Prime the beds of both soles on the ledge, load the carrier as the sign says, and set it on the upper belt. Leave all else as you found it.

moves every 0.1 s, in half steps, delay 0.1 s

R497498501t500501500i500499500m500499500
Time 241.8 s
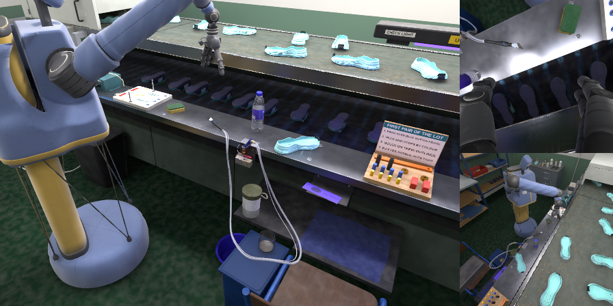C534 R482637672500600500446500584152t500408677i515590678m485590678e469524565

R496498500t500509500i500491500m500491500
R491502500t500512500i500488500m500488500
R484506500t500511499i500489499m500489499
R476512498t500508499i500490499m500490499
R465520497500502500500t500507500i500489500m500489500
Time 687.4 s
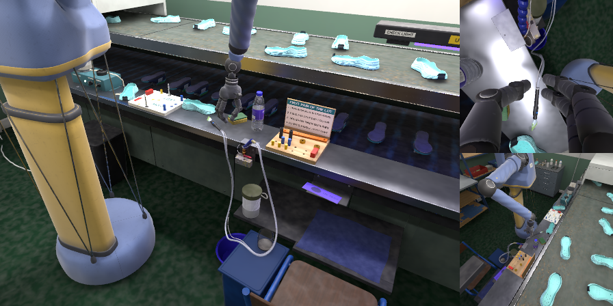C534 R506678594493600493412491454020t500478677i515521678m485521678e512513525

R606496430501490498500
R609498436501490498500
R613500443501490498500
R611502451502490496500
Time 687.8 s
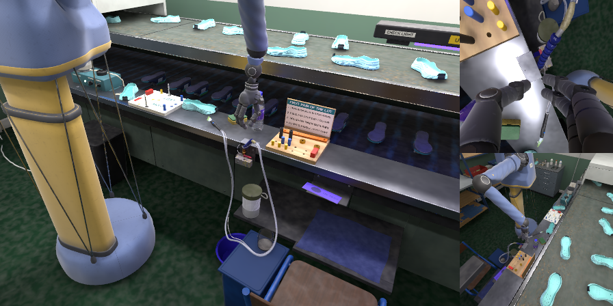C534 R529678579494600494415492447020t500478677i515521678m485521678e510508519

R604502459502490496500e503524499
R585508469499492497500
R572516476499494497500
R545520484
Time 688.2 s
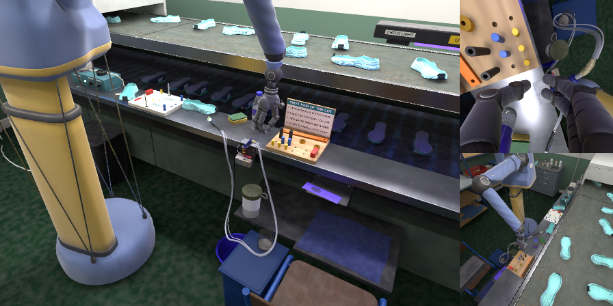C534 R550679571495600494419492442020t500478677i515521678m485521678e510510519

R513522493501498498500
R499512497
hold
R496498500
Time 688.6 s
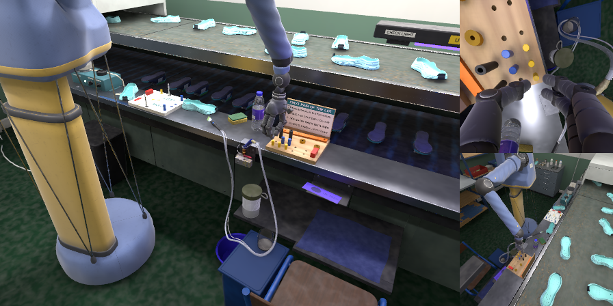C534 R556684568495600494420493440020t500478677i515521678m485521678e511513522

hold
hold
hold
hold
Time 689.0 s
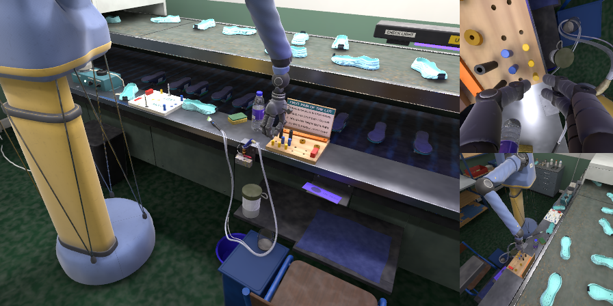C534 R556684568496600494420493440020t500478677i515521678m485521678e511513522

hold
R496496500
hold
hold
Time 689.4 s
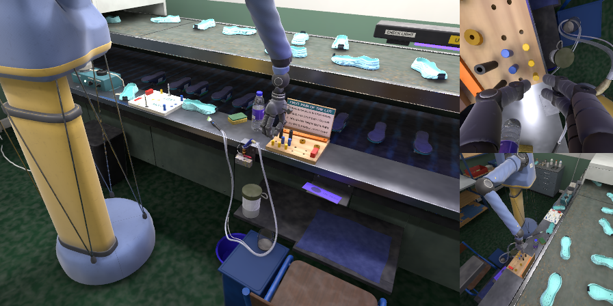C534 R556684568496600494420493440020t500478677i515521678m485521678e511513522

R498498499
R497506501
R496516503
R496526503
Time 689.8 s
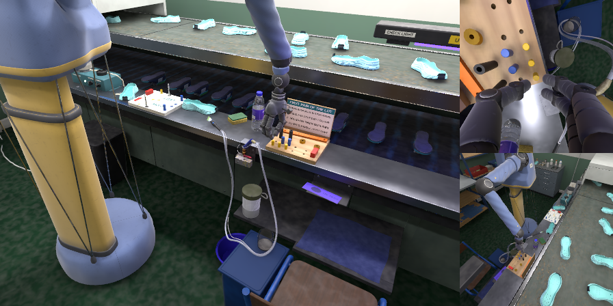C534 R556685569496600494420493440020t500478677i515521678m485521678e512513523

R496532503
R498526499
R496516498
hold
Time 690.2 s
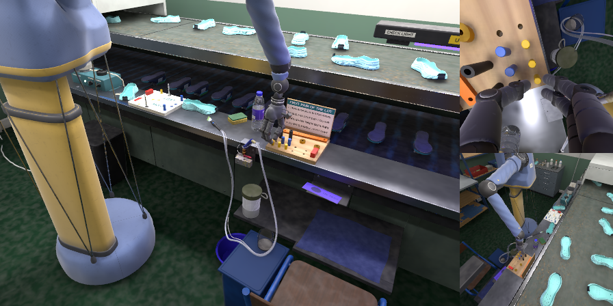C534 R556691569496600494420493440020t500478677i515521678m485521678e513516527

hold
hold
hold
hold
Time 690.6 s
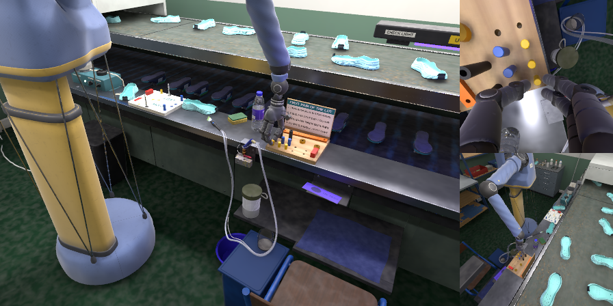C534 R556692569496600494420493440020t500478677i515521678m485521678e513517528

hold
hold
Rt500506499i500496500m500496500
hold
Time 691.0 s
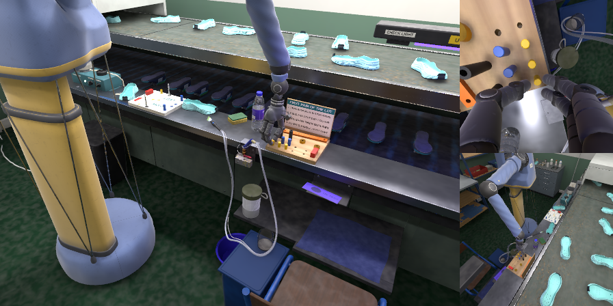C534 R556692569496600494420493440020t500478677i515521678m485521678e513517528

Rt500506499i500496500m500496500
Rt500505500i500496500m500496500
Ri500496500m500496500
Rt500504500i500495500m500496500
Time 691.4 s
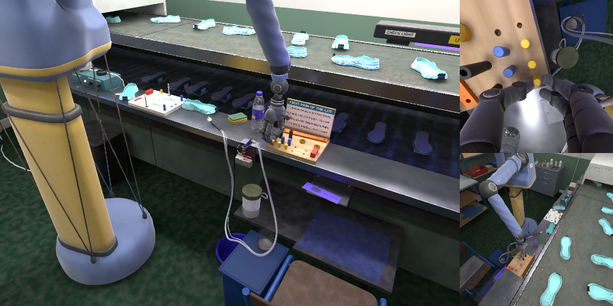C534 R556692569496600494420493440009t500485676i515517678m485516678e513517528

Rt500499500i500501500m500496500
Rm500496500
R498498499m500496500
Rm500496500
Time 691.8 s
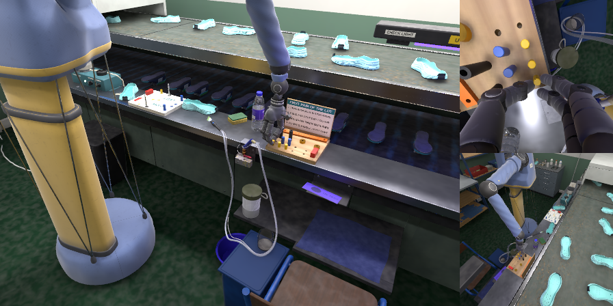C534 R556692569496600494420493440006t500485677i515517678m485511678e513517528

Rt500502500i500498500m500500499
Rt500505499i500495499m500499499
Rt500508497i500493498m500497498
hold
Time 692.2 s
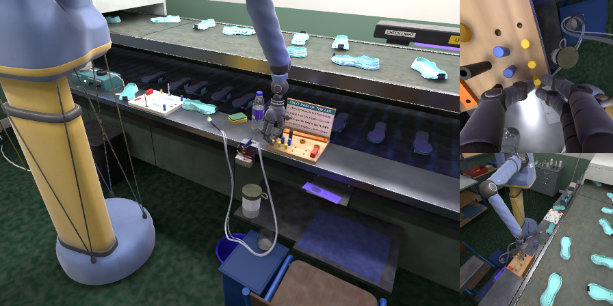C534 R556692569496600494420493440004t500486677i515516678m485509677e513517528

R498490499t500506497i500493497m500496499
R498478499i500492497
R496454498t500505498
R496428500
